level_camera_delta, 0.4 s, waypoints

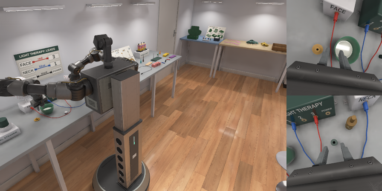R -673 817 1483, -36 90 25, 56 0 83, 40. L -844 822 1221, -28 90 33, 55 -13 82, 30. Base. Camera 909, 1 49 87, 100 -1 0

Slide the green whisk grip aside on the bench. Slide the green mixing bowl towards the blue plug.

R486536511499499500500 L491528513500500500500 B500500500
